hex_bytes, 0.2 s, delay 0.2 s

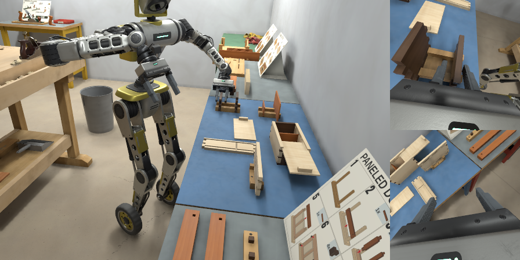R -85 355 941, 50 77 -40, -62 0 -78, 96. L 164 567 1459, -13 57 -81, -99 0 16, 37. Base. Camera 611, 2 46 89, 100 -4 0

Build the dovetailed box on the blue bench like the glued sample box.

8008008008008008002187FB805803800800800A8C800800800
